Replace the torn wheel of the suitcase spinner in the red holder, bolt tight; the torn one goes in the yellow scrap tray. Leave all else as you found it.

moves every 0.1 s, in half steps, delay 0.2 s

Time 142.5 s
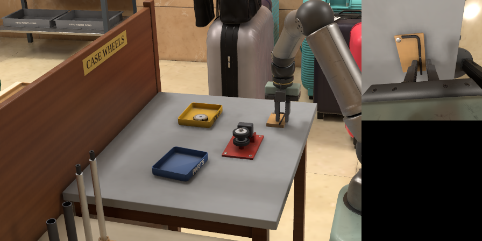C524 R574717713500600500595500468020e583609638

R500480500
R500458500500500500540
R500432500
R498416499
R500414500
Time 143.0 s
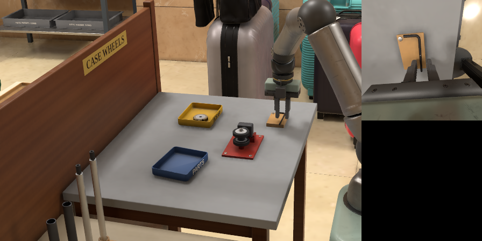C524 R574712713500600500595500468035e584607636

R500424500
R500444500
R500466500
R500484500
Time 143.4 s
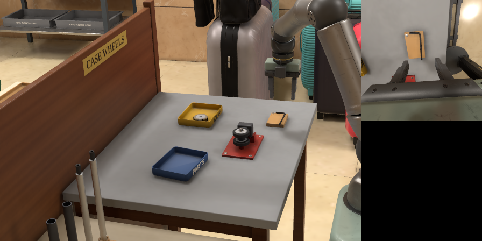C524 R574694713500600500595500468060e590603630

hold
hold
hold
hold
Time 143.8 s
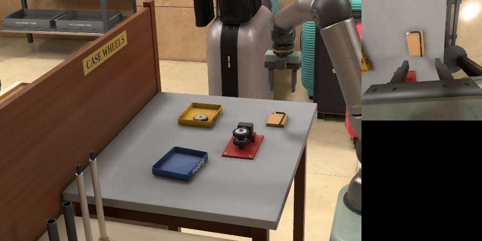C524 R574689713500600500595500468060e592602629

hold
hold
hold
hold
